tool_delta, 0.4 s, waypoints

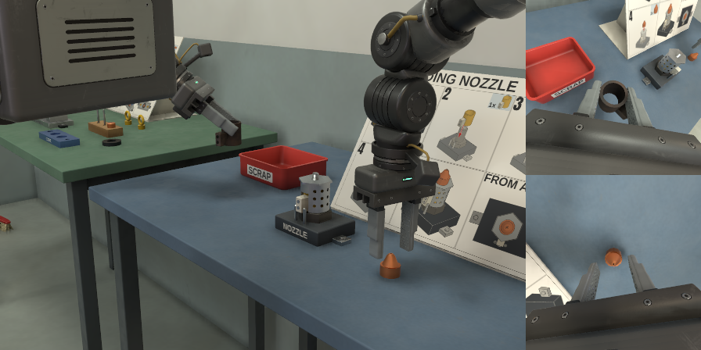R 184 348 813, 0 100 0, -88 0 -48, 46. L -62 247 1172, 78 62 -9, -12 0 -99, 38. Base. Camera 395, 0 28 96, 100 1 0

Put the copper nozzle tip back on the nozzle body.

R500500533500500500500 L500500500500500500462 B500500500
